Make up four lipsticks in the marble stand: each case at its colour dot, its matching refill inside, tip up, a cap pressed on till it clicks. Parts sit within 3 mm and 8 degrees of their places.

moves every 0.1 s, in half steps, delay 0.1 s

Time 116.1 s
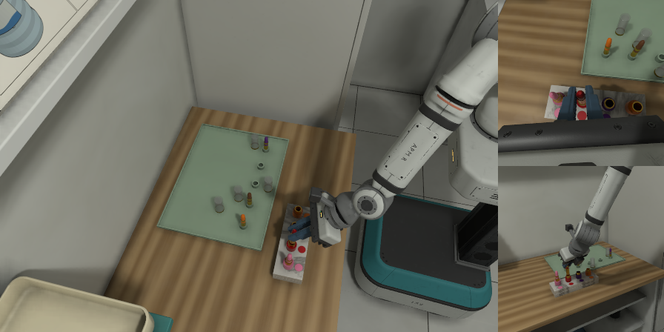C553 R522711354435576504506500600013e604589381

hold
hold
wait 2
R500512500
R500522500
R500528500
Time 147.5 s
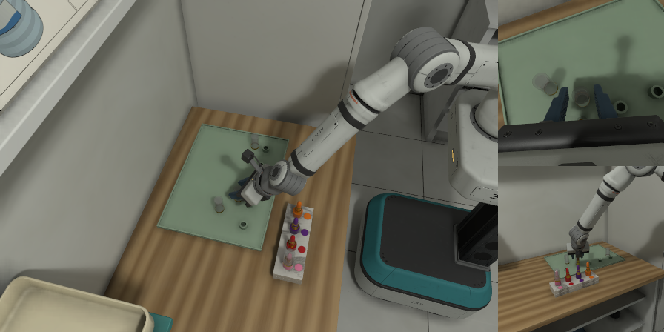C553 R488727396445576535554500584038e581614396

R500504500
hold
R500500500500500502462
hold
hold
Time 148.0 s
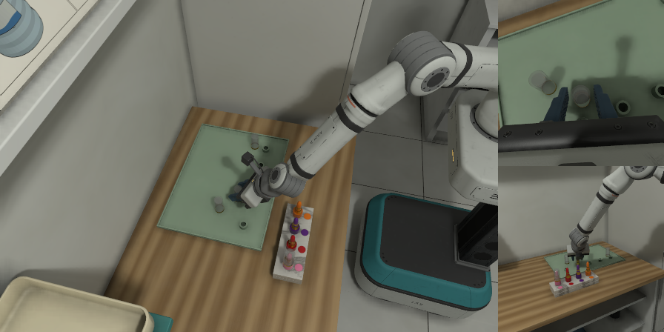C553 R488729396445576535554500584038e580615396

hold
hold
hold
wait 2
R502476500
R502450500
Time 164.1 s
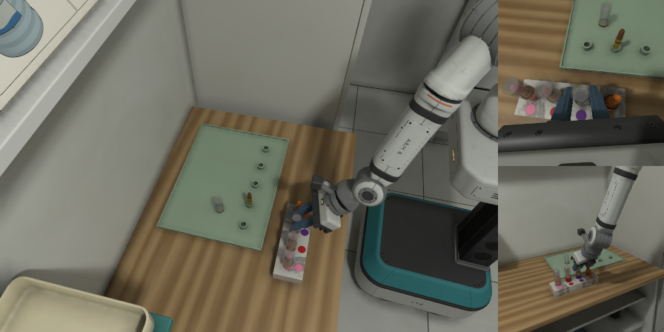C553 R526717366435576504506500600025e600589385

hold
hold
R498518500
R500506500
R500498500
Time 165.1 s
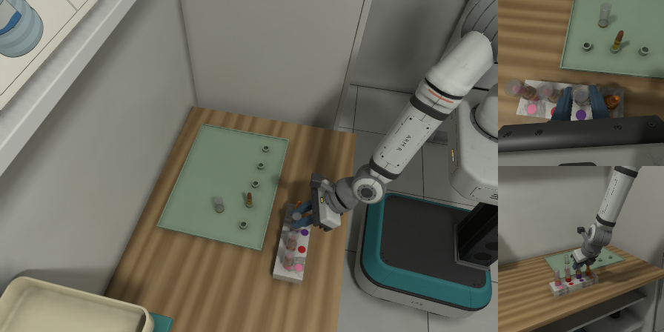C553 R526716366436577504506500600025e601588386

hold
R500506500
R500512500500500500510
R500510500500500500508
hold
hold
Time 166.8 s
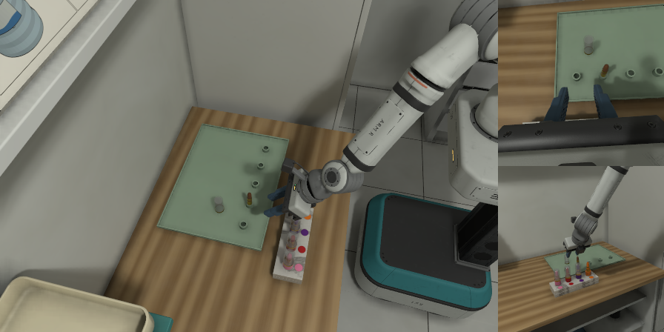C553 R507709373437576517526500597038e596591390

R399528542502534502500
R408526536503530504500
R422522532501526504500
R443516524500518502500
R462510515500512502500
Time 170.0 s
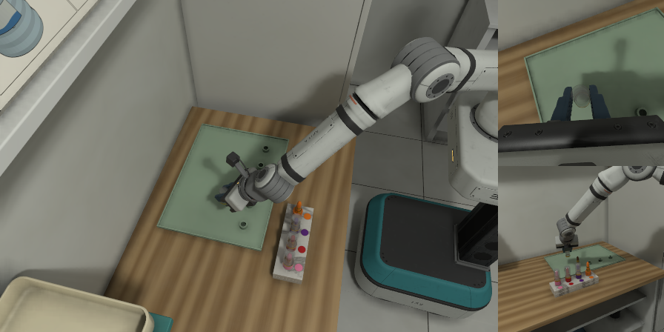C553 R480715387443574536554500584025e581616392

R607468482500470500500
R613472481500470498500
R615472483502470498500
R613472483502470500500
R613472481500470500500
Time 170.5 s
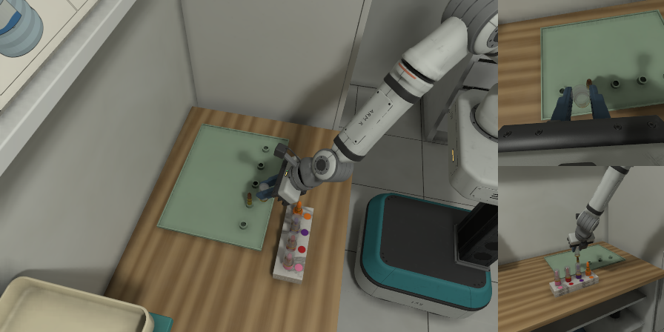C553 R508706382436574520529500596025e596590394

R609474482500472498500
R591480484500474498500
R567490487500478500500
R545504492500486500500
R531514494
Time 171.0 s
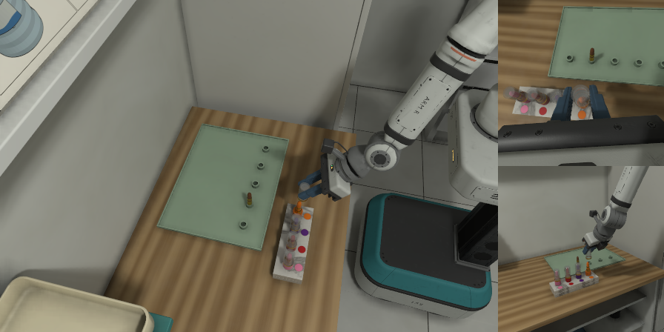C553 R531701378433575505507500600025e609575396

R516512498
R504504499
hold
hold
R492500501
R484502502
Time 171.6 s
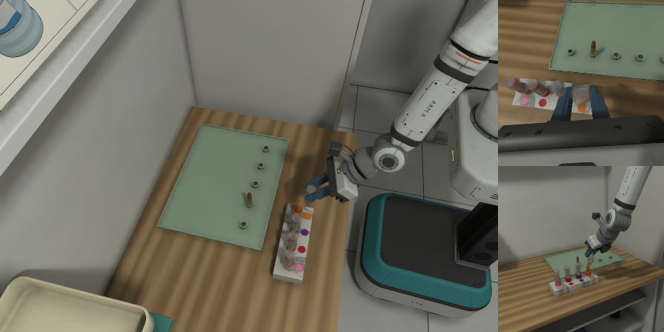C553 R534702378434575504506500600025e610575395

R478506501
R478508501
R482510500
R486512500
R494524501
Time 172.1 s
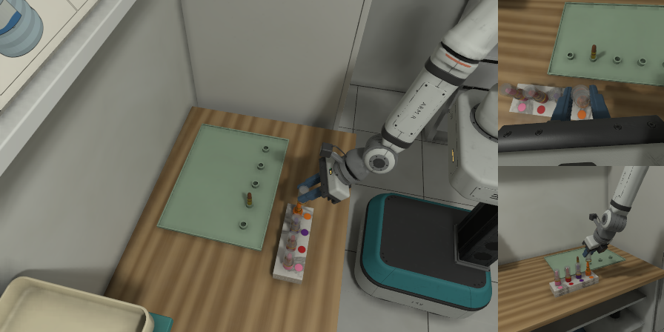C553 R529704378434575504506500600025e607577395

R498534500
R500536500
R500536500
R500528500
R500522500
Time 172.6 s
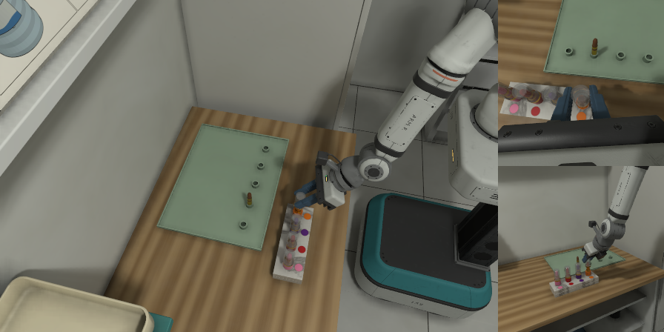C553 R528712378434575504506500600025e602583393

R500516500
R502514500
hold
hold
hold
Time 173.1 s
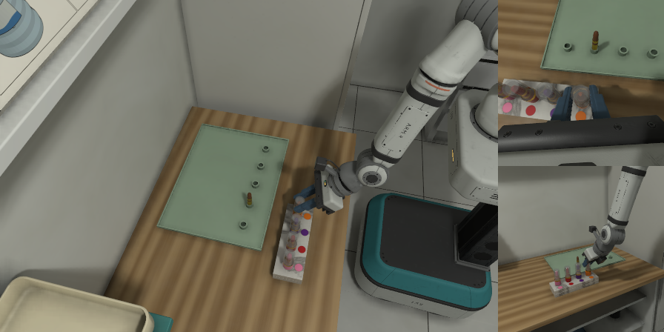C553 R528716378434575504506500600025e600586392

R500500500
hold
R500506500
R500514500
R500518500
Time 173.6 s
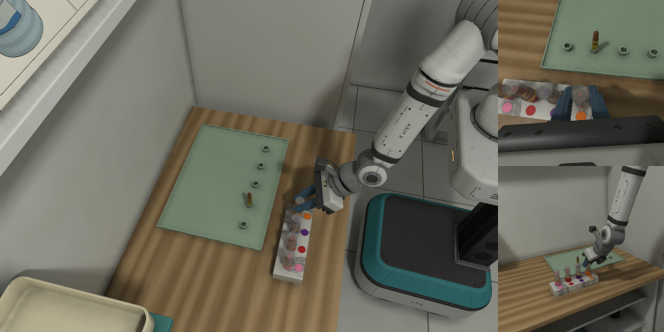C553 R528717378434575504506500600025e600586392

R500526500
R500530500
R500530500
R498532500
hold
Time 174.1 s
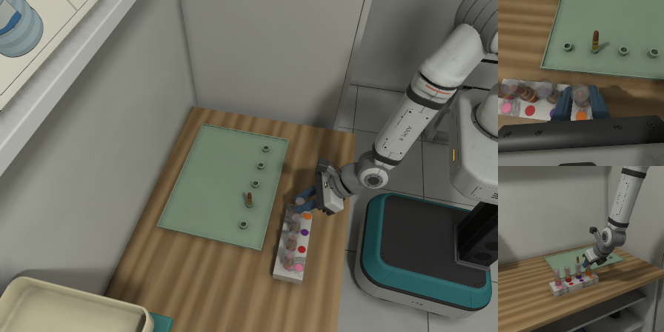C553 R528717378432573504506500600025e599587391

hold
R500518500
R500506500
R500498500
R500490500
R500488500
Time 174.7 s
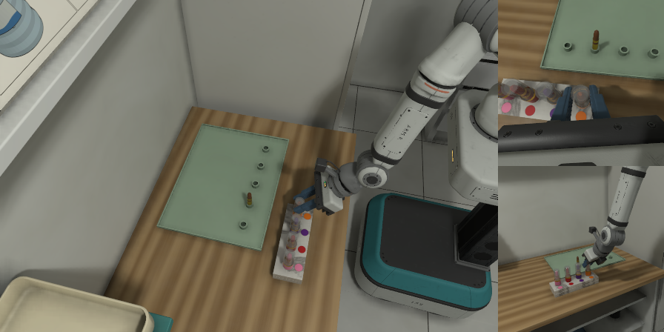C553 R528717378433575504506500600025e599587391

hold
hold
hold
R500506500
R500512500500500500510
R500510500500500500508
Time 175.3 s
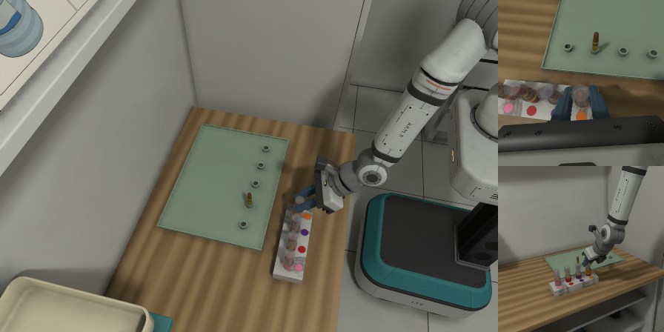C553 R528716378434575504506500600025e600586392

hold
hold
hold
hold
R500482502
R502458502500500500527
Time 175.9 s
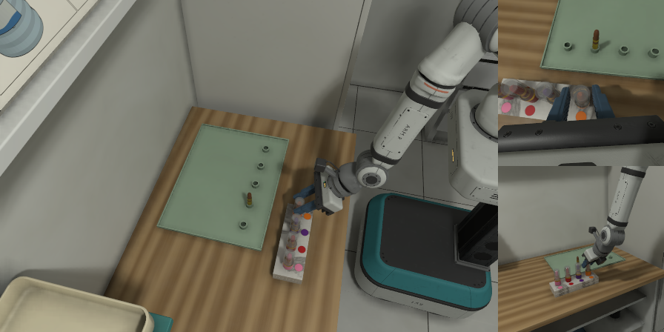C553 R528717378434575504506500600033e599587391

R512430500
R526416499
R546416496
R562426496
R566440497
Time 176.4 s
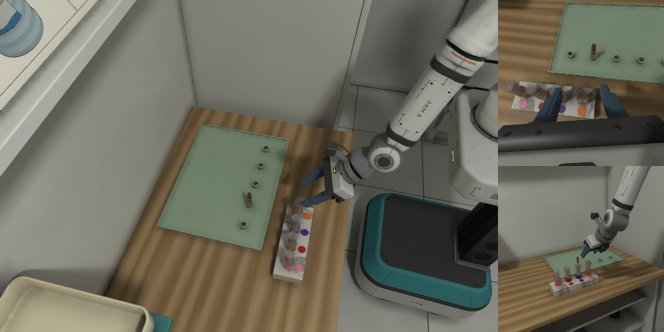C553 R533701378433575504506500600060e611574396

R558452498
R544466498
R528478498
R514490498
hold
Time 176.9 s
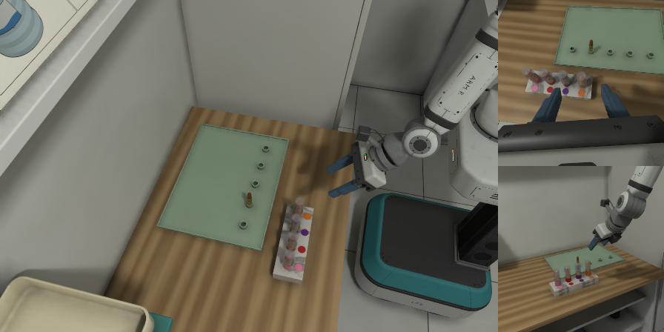C553 R546689377433574504506500600060e625564399

R500500500
hold
hold
hold
hold
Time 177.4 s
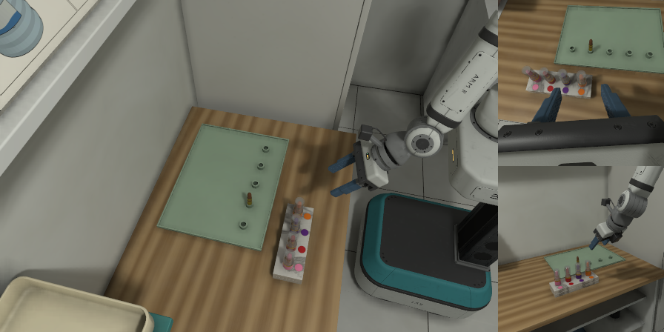C553 R547689377434575504506500600060e626563399

hold
hold
hold
hold
hold
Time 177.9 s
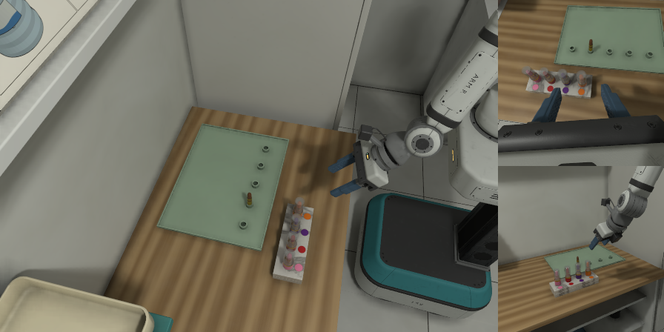C553 R547689377434575504506500600060e626563399

done
